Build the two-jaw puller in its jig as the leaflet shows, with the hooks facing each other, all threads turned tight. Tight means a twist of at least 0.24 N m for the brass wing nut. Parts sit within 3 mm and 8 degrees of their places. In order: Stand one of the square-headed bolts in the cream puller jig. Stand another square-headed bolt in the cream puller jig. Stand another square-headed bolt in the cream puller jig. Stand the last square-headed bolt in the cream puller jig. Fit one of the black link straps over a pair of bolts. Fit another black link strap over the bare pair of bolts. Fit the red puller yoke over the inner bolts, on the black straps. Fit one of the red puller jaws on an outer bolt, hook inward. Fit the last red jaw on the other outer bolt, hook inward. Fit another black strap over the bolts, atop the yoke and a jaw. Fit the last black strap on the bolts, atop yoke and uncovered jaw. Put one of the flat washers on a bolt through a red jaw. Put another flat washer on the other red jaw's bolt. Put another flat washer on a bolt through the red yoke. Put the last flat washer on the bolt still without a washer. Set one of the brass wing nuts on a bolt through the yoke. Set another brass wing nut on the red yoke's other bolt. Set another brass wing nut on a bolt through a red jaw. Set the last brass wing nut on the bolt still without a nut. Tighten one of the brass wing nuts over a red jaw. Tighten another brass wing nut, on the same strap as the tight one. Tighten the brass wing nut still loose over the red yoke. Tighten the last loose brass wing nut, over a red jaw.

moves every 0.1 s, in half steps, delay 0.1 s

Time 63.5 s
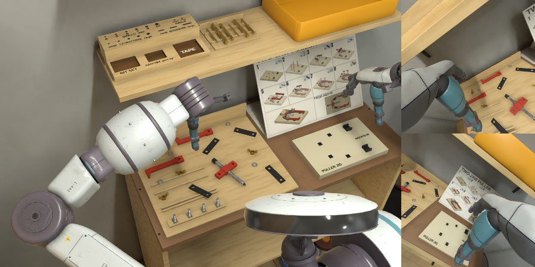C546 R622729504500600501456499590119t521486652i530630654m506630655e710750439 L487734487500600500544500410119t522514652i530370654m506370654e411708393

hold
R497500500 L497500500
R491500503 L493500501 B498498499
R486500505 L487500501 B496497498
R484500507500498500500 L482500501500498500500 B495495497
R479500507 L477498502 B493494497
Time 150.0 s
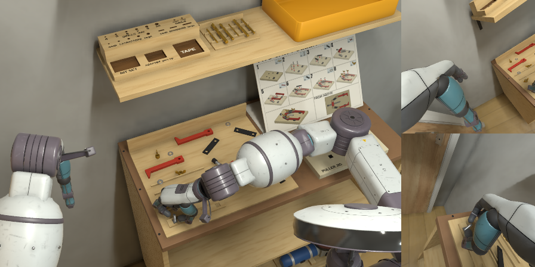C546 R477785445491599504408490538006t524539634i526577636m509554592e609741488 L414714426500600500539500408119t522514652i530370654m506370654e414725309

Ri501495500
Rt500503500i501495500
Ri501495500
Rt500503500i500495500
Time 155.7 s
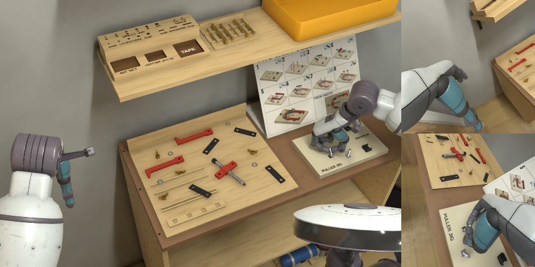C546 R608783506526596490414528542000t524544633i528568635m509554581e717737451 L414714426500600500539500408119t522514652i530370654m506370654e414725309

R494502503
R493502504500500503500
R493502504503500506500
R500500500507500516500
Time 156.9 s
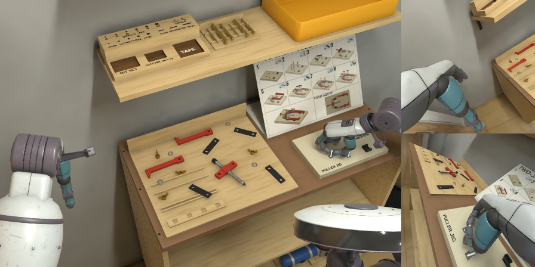C546 R608784505491599505410490543000t524544633i528567635m509554581e732738432 L414714426500600500539500408119t522514652i530370654m506370654e414725309

R501502501499500499500
hold
R500502500499500499500
hold
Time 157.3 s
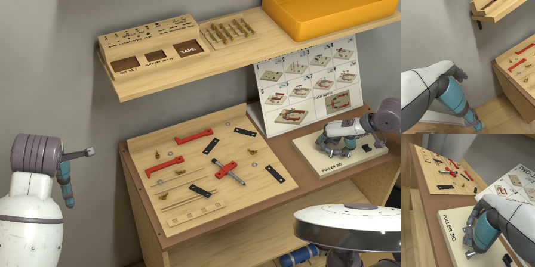C546 R608784505492600504410491543000t524544633i528567635m509554581e731738432 L414714426500600500539500408119t522514652i530370654m506370654e414725309

hold
Rt501503499i500498499m500501499
Rt500501500i500499500m500501500
Rt500499500i500501500m500499500
Rm500499501
Rt500499500i500501500
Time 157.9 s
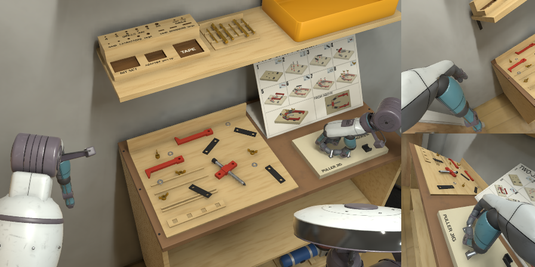C546 R608784505492600504410491543000t524543633i528569635m509554582e731738432 L414714426500600500539500408119t522514652i530370654m506370654e414725309

Rt500499500i500501500
Rt500497500i500503500
Rt500492501i499509500m500500503
Rt500492500i499510500m500500507
Rt500496500i499507500m500500508
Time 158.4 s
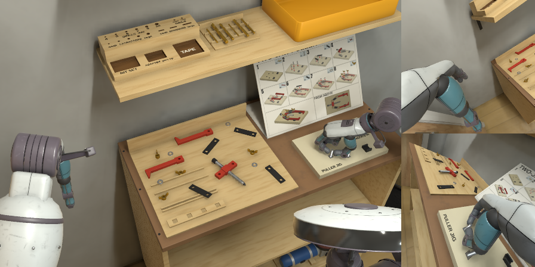C546 R608784506492600504410491543009t524536633i527577635m509554585e731738432 L414714426500600500539500408119t522514652i530370654m506370654e414725309

Ri499503500m500500507
Rt500502500
R500498500t500501500m500500503
R500490500
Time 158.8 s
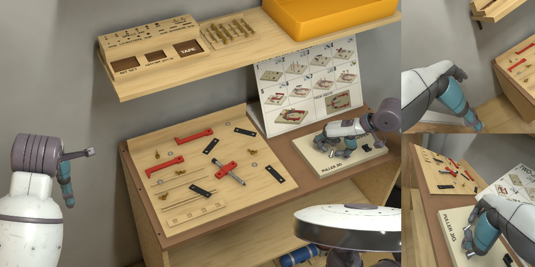C546 R608784506492600504410491543010t524536633i526579635m509554592e731738432 L414714426500600500539500408119t522514652i530370654m506370654e414725309

R500480500
R500470500
R500462500
R500460500
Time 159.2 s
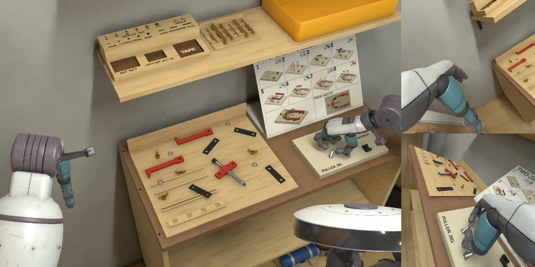C546 R608779505492600504410491543010t524537633i526579635m509554593e731737433 L414714426500600500539500408119t522514652i530370654m506370654e414725309

R500464500
R500478500
hold
hold
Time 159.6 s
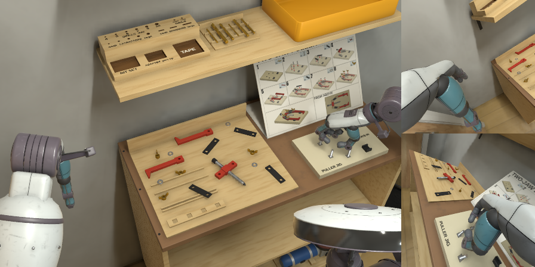C546 R608773505492600504410491543010t524537633i526579635m509554593e731737433 L414714426500600500539500408119t522514652i530370654m506370654e414725309

hold
R473498507500502500500t500498500i500503500
R445496512
R416498517499502499500t500498500e449500571
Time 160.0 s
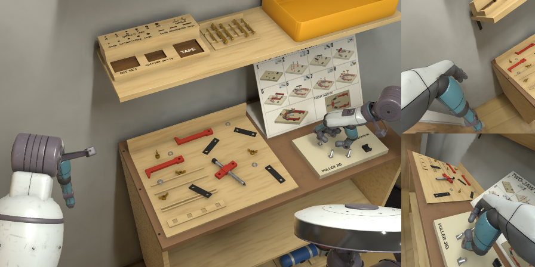C546 R601773507492600503411491544013t524535633i526582635m509554593e728737438 L414714426500600500539500408119t522514652i530370654m506370654e414725309

R401500521500504497500e434496584
R394498522
R392500521501504499500
R392500521
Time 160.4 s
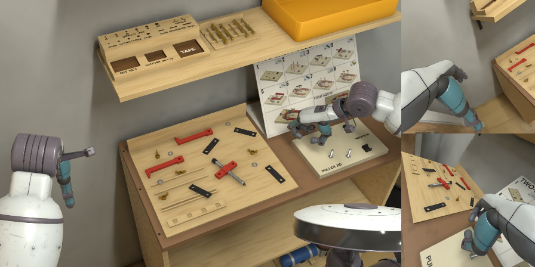C546 R581773511494600503412493546013t524535633i526582635m509554593e712737456 L414714426500600500539500408119t522514652i530370654m506370654e414725309

R392500521500504500500e417500572
R395502521e414498567
R394500522501504499500e410498562
R394500522e406498558
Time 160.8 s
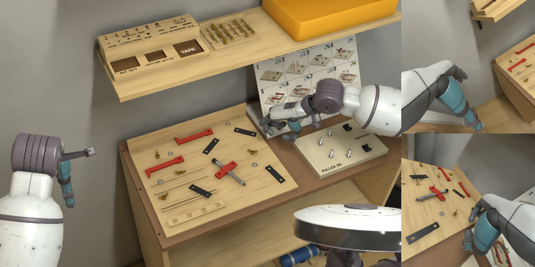C546 R558773516495600502413494548013t524535633i526582635m509554593e693737471 L414714426500600500539500408119t522514652i530370654m506370654e414725309

R392500521501504501500e406494552
R394502522501504501500
R394500522503504500500
R394500522501504499500
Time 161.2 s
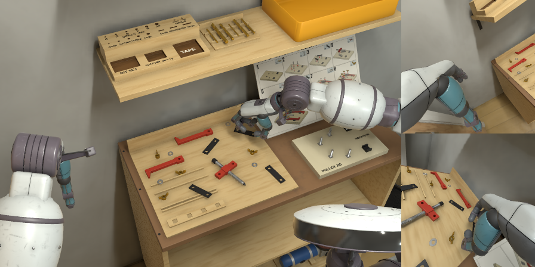C546 R535772521495600502414494551013t524534633i526582635m509554593e671736482 L414714426500600500539500408119t522514652i530370654m506370654e414725309

R395502521e395494532
R395504521501504501500e402494525
R405510520
R438530513503502500500
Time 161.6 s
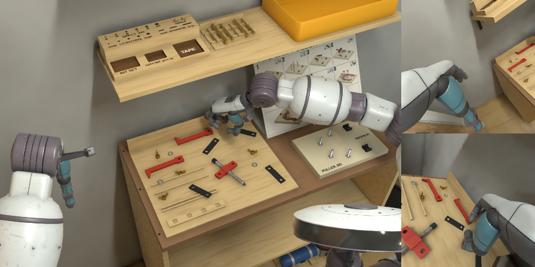C546 R512773525496600502415495553013t524534633i526582635m509554593e649736488 L414714426500600500539500408119t522514652i530370654m506370654e414725309

R474544505
R499532501
R504512501
hold
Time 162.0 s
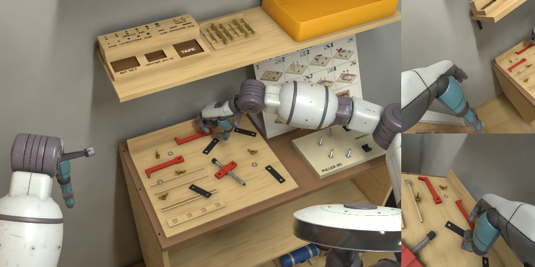C546 R509779526496600503415495553013t524534633i526582635m509554593e646739488 L414714426500600500539500408119t522514652i530370654m506370654e414725309

hold
hold
hold
R492516489500502500500
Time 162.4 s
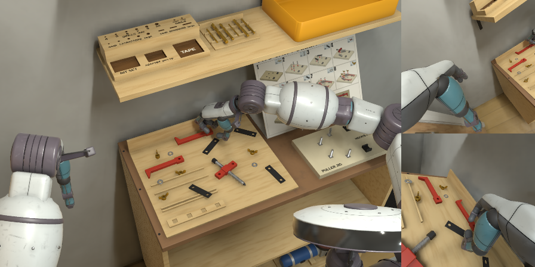C546 R509780526496600503416495553013t524534633i526582635m509554593e646739488 L414714426500600500539500408119t522514652i530370654m506370654e414725309

R483534474500504500500
R483544474e487514501
R489540486500502500500e494510500
R496532493
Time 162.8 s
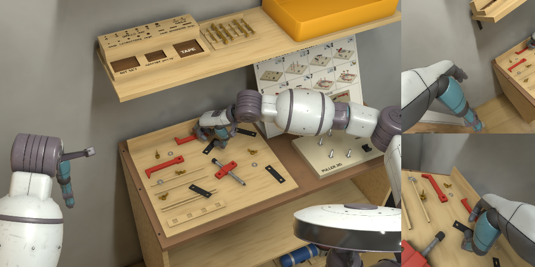C546 R506788521496600503417495555013t524534633i526582635m509554593e644742488 L414714426500600500539500408119t522514652i530370654m506370654e414725309

R500524497
R500512500
hold
hold
hold
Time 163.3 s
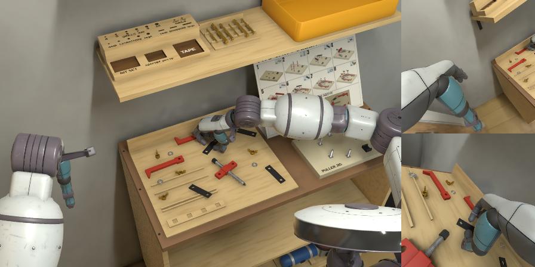C546 R506790521496600503417495555013t524535633i526582635m509554593e644743488 L414714426500600500539500408119t522514652i530370654m506370654e414725309

Rt500503500i500497500
Rt500505500i500495500
hold
Ri500495500
Rt500496501i500495501
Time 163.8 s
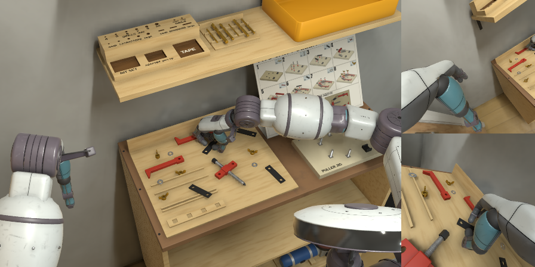C546 R506790521496600503417495555006t524539633i526576635m509554593e644743488 L414714426500600500539500408119t522514652i530370654m506370654e414725309

hold
Rt500497500i500501500
Rt501503499i501498498m500500499
R501502499t501504499i501497498m500500497
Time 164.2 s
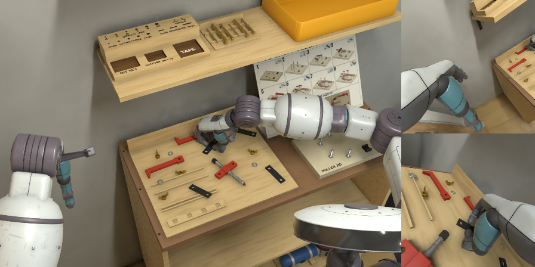C546 R506790521496600503417495555006t524537632i527574634m509554592e644743488 L414714426500600500539500408119t522514652i530370654m506370654e414725309

R500496500t501504499m500499496
R499486501t500504499i500496499m500500496
R500478500t500505499i500495499m500500496
R500472500t500506498m500500497
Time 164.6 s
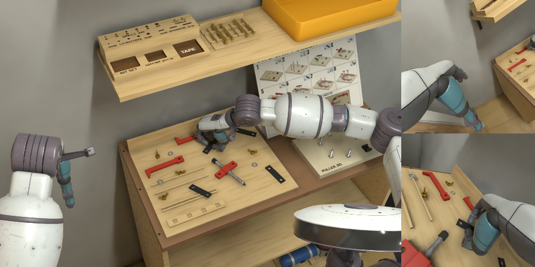C546 R506788521496600503417495555006t524538633i527574635m509554588e644742488 L414714426500600500539500408119t522514652i530370654m506370654e414725309

R500470500t501507498i501493498m500500497
R500476500t501508497i501492497m500500497
R500488500t501509497i502492496m500501497
Rt501510496i502491495m500501497
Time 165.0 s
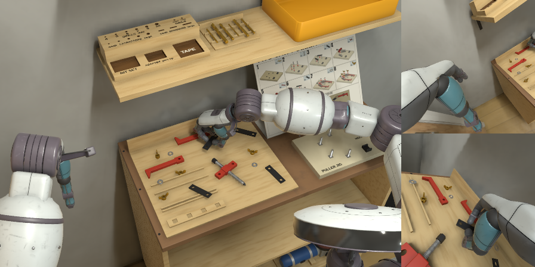C546 R506783521496600503417495555006t524538633i527573636m509554584e644741488 L414714426500600500539500408119t522514652i530370654m506370654e414725309

hold
Rt501511496i501490495m500501498
R500486500t502512495m500501498
R500460500i502489494m500501498e496476501
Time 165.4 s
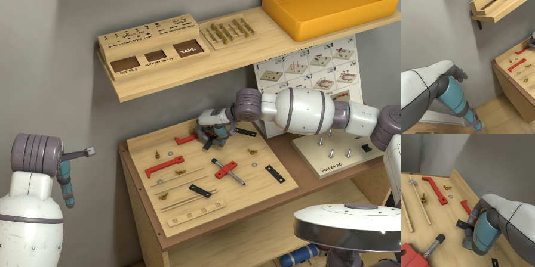C546 R506782521496600503417495555006t524538634i527573636m509556581e644740488 L414714426500600500539500408119t522514652i530370654m506370654e414725309

R520448500500502500500e520468497
R555456502500504500500e551476492
R585472504497506500500e574490487
R599488504497506500500m500500499e585498482
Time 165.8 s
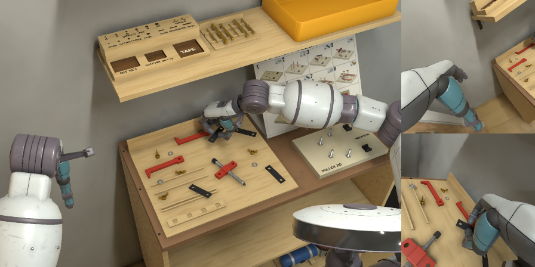C546 R516773521496600503418495557006t524538634i527573636m509556580e653735487 L414714426500600500539500408119t522514652i530370654m506370654e414725309

R603498506497506500500e591502476
R603500503499506499500e592502472
R603500503499506499500e590502469
R602500504497506500500e588500465
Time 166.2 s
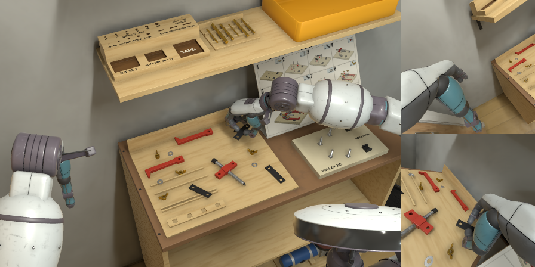C546 R541773522496600503421495561006t524538634i527573636m509556579e673736481 L414714426500600500539500408119t522514652i530370654m506370654e414725309

R602500504497508500500
R603498503499508499500
R603500503497506497500
R602500504496506499500e580494450
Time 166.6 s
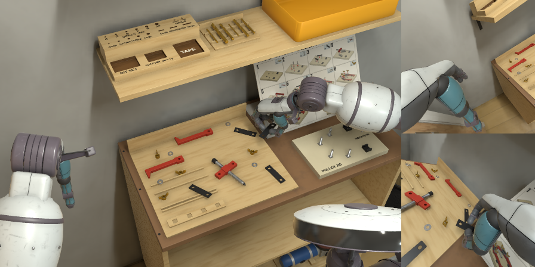C546 R561773523496600502424496565006t524538634i527573636m509556579e692737472 L414714426500600500539500408119t522514652i530370654m506370654e414725309

R602500504497506500500
R602498504499506499500
R603500503499506499500
R602500504497506500500
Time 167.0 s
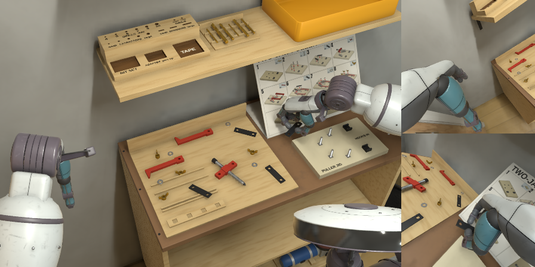C546 R586773524496600501428496569006t524538634i527573636m509556579e708737460 L414714426500600500539500408119t522514652i530370654m506370654e414725309

R602500504499506499500
R599500504499506499500
R581506503499506499500
R554520501
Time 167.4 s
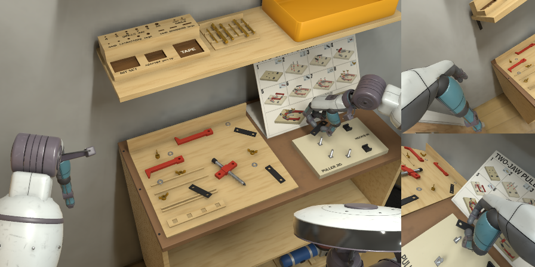C546 R603774524496600501430497572006t524538634i527573636m509556579e721737447 L414714426500600500539500408119t522514652i530370654m506370654e414725309

R527524502499502499500
hold
hold
hold
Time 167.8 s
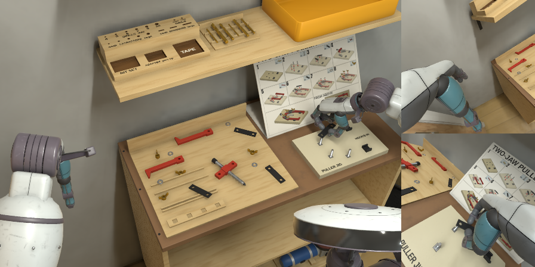C546 R606777525496600500431497572006t524538634i527573636m509556579e722738445 L414714426500600500539500408119t522514652i530370654m506370654e414725309

hold
R501508499e503494497
R501516499
R500514500500502500500
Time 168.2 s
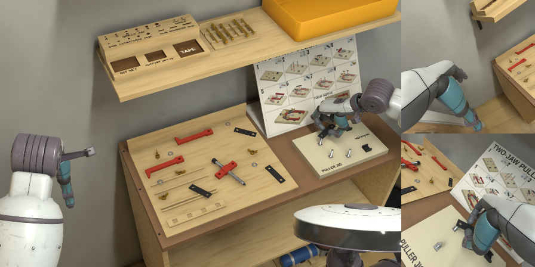C546 R607778525497600500431498572006t524538634i527573636m509556579e723737444 L414714426500600500539500408119t522514652i530370654m506370654e414725309

R500512500
R500508500
hold
hold
